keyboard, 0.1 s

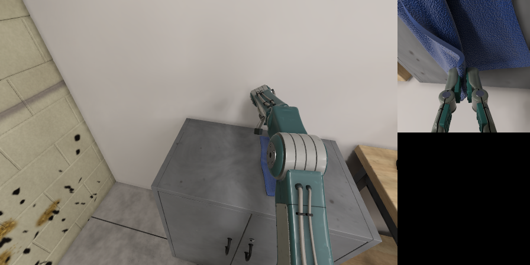R 334 516 590, 48 88 -9, -67 42 61, 4. Base. Camera 612, 0 65 76, 100 0 0

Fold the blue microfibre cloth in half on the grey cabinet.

> a3 f4 w2 e1 l1 x4
